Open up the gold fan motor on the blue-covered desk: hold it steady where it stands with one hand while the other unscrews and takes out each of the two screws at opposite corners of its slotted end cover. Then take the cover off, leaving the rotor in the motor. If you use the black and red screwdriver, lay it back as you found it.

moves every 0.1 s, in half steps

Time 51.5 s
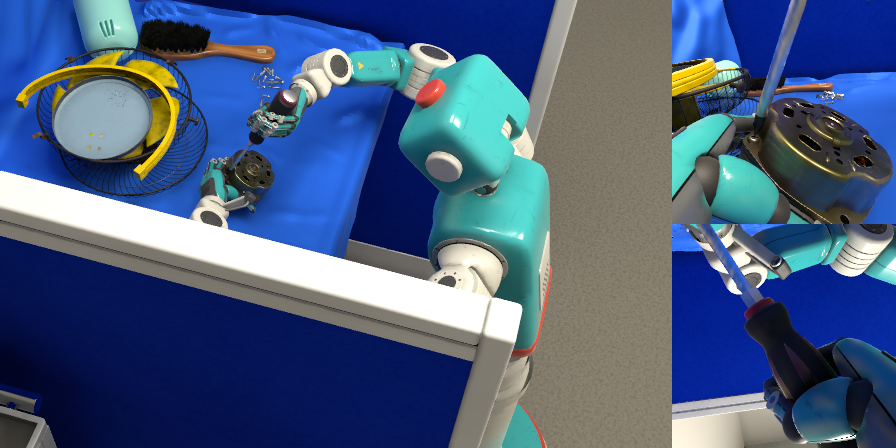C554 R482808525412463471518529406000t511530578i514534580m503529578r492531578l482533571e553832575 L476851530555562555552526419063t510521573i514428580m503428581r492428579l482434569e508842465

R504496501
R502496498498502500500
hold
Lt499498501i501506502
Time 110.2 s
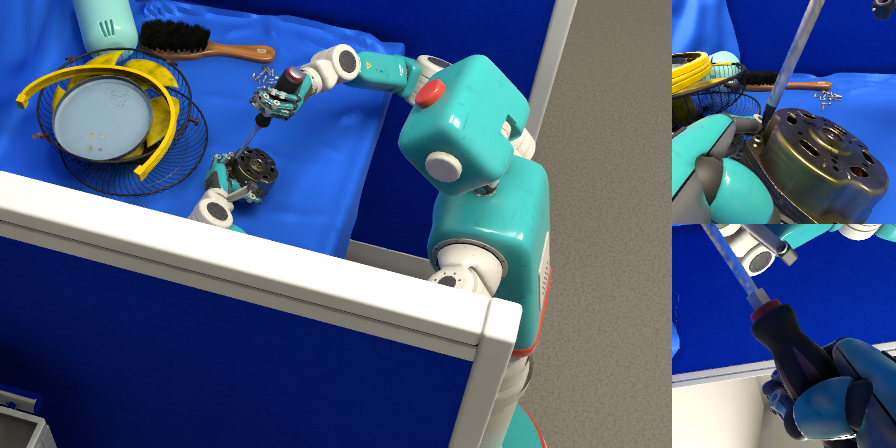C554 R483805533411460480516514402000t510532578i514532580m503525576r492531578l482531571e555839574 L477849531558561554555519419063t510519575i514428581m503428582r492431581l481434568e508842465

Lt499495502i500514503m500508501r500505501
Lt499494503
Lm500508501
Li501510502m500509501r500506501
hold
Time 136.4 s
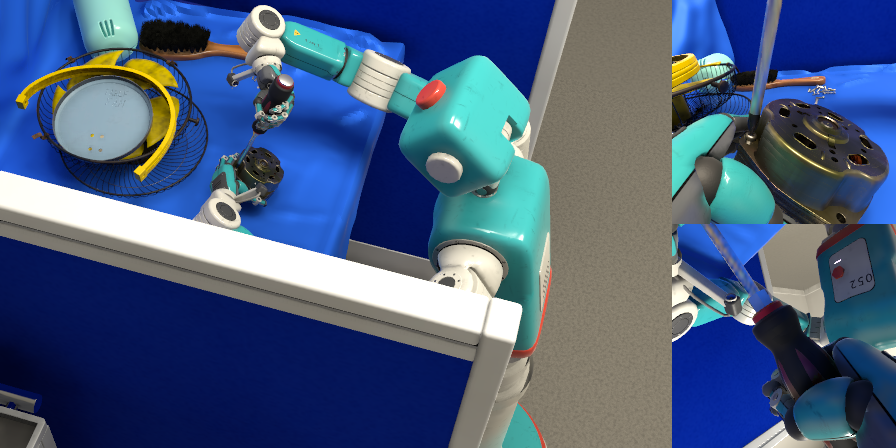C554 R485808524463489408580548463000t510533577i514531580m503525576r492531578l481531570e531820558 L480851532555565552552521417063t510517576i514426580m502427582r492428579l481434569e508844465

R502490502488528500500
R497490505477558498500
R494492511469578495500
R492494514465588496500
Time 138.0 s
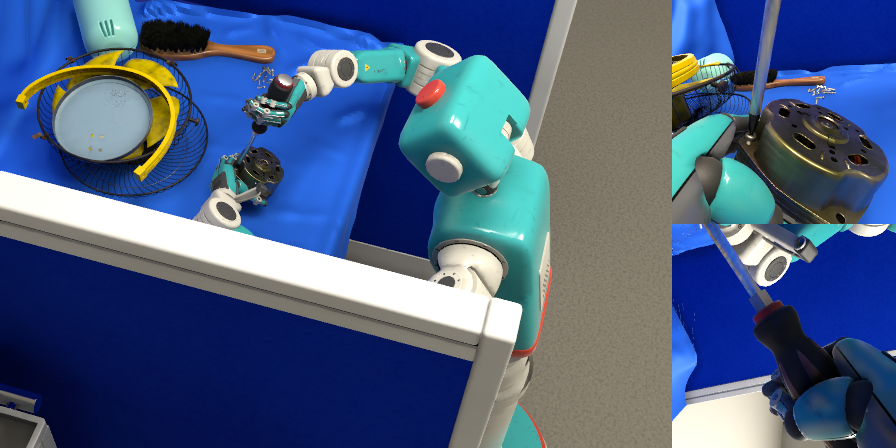C554 R480807530406471483513517402000t510533577i514531580m503525576r492531578l482532571e554832576 L480851532555566551552521417063t510517576i514426580m502427582r492429579l481434569e508844464

R501504492510474500500 Li502506502m500506501r500505502
R502504489517456503500
R506504485523440504500
R508504485527428506500 Lr500507502
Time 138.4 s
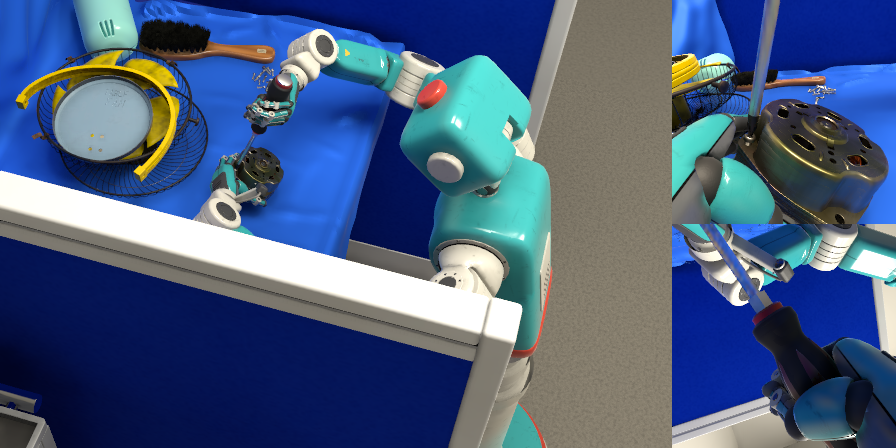C554 R481807527419475447546530416000t510533577i514531580m503525576r492531578l481531570e547834571 L480851531555566552552521417063t509517576i514426580m502427582r492428580l481434569e508844465

R511506484530422507500
R514506485530422507500
R514506487529426505500
R515504491521448505500
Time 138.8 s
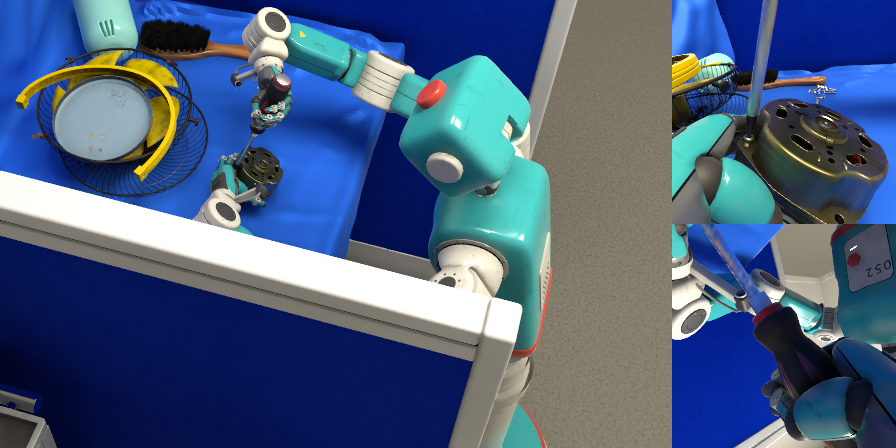C554 R484808524458488410579545458000t510533577i514531580m503525576r492531578l481531570e533823560 L480851531555565552552521417063t510517576i514426580m502427582r492429580l481434569e508844465

R511500494509476503500
R510496498
R510492498
R504492501490522500500
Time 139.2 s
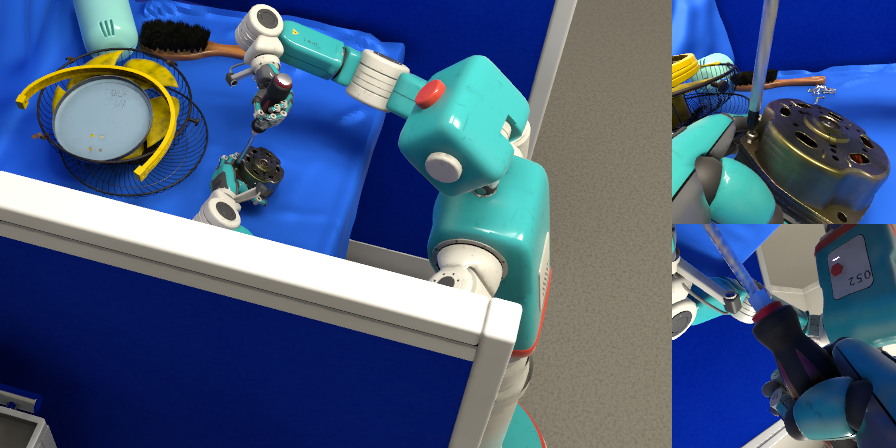C554 R484808524462489408580546461000t510533577i514531580m503525576r492531578l482532571e531819557 L480851532555566552552521417063t511517576i514426580m502428582r492429580l481434569e508844465

R499492504480552499500
R495494509473572496500
R494494511467584495500
R492496514465588496500
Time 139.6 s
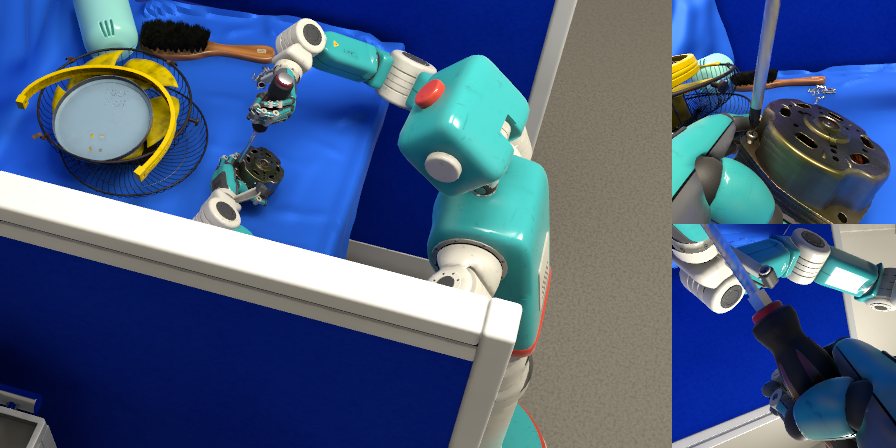C554 R481806527420475446547531417000t510533577i514531580m503525576r492531578l482532571e543831569 L480851532555566551552521417063t511517576i514426580m502428582r492429580l481434569e508844464

R494496515469584495500
R500496512475564498500
R503496506486532500500
R502496500494508501500 Lt499498500i501506502
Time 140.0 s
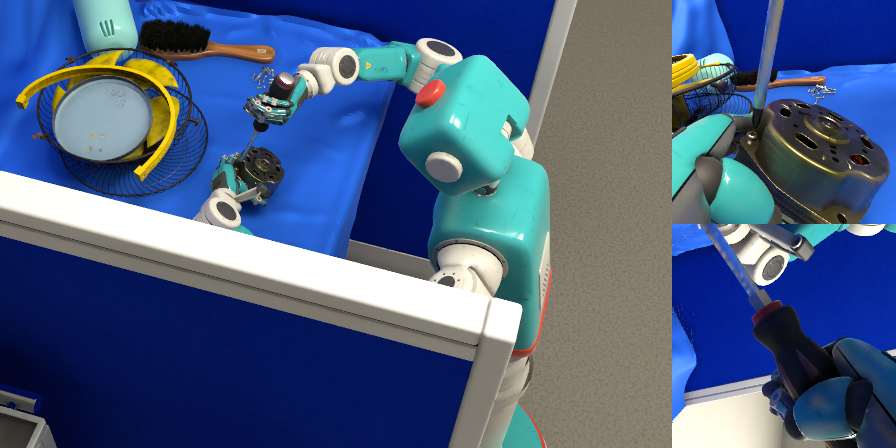C554 R480806531406472482513517402000t510533577i514531580m503525576r492531578l482532571e554831576 L480851532555566551552521417063t510517576i514427580m502428582r492429580l481434569e508844464

hold
hold
R501500496
R501502494
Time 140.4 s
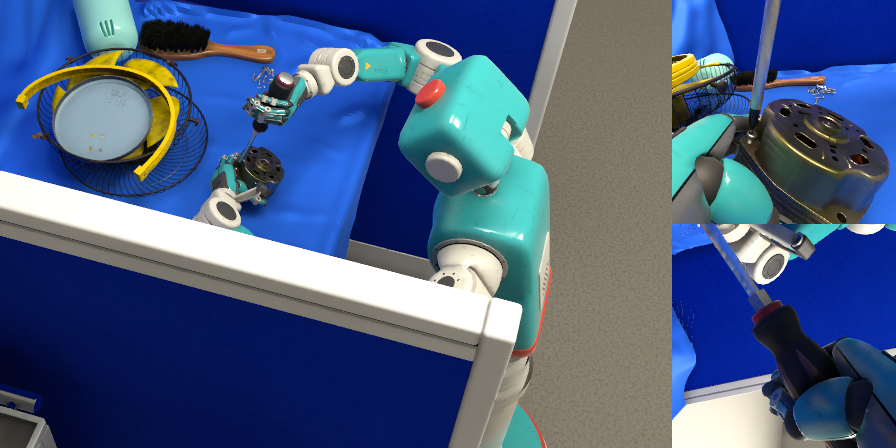C554 R480806530406471482513516402000t510533577i514531580m503525576r492531578l482532571e554832576 L480851532555566551552521417063t511517576i514427580m502428582r492429580l481434569e508844464

R499504496
R497506496500498500500
R499504494506486499500
R502504489512470500500
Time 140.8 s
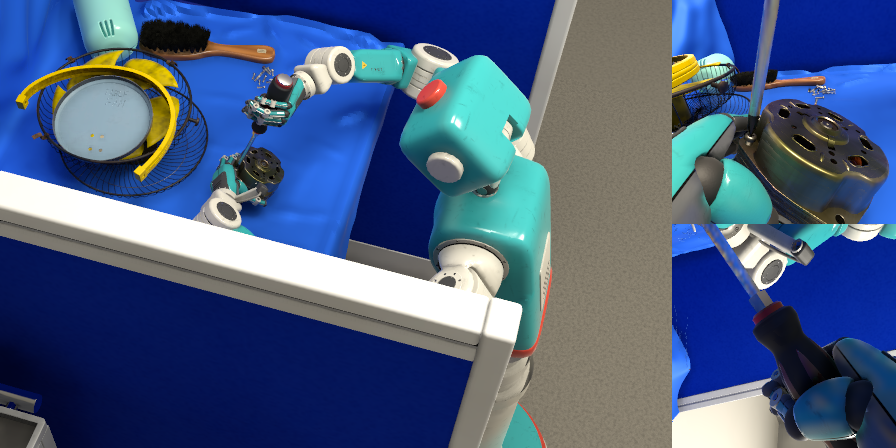C554 R480807530407472475520519404000t510533577i514531580m503525576r492531578l481532571e553833575 L480851531555566552552521417063t509517576i514426580m502428582r492429580l481434569e508844464

R504504487519450503500
R505504483525434504500
R509504482529426505500
R513506484530422507500
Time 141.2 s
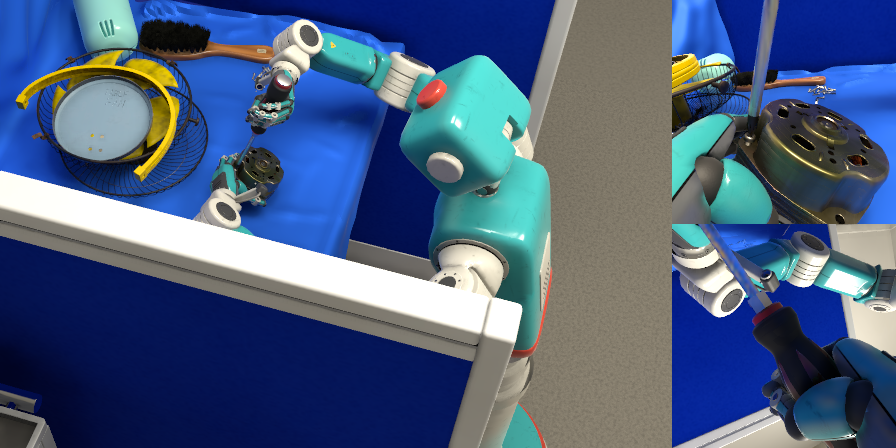C554 R481808526430479431560536428000t510533577i514531580m503525576r492531578l481532571e542831568 L480851531555566552552521417063t510517576i514426580m502428582r492429580l481434569e508844465

R514506485527422506500
R514506487525430504500
R513502492517456503500 L506500499500500500500t500499501i502507503
R511498496
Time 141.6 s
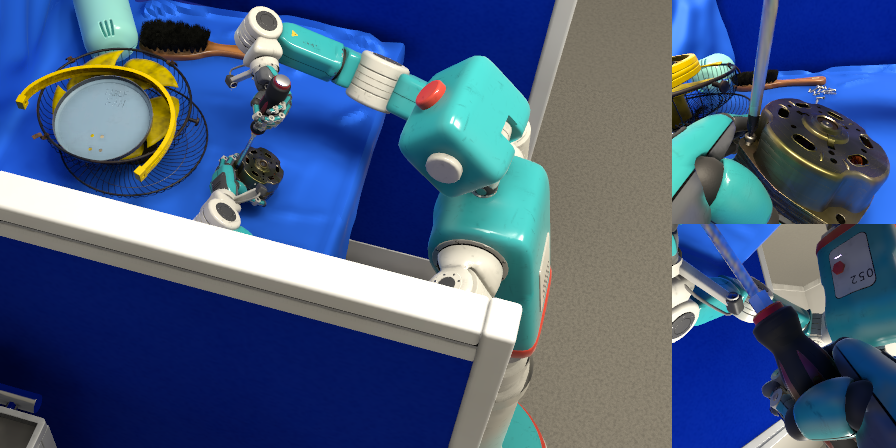C554 R484808523463490408581545463000t510533577i514531580m503525576r492531578l481532571e531820557 L480851531555565552552522417063t510517576i514426580m502428582r492429580l481434569e508844464

R510496498
R510492500498504500500
R504490501488530500500
R497492505477558498500
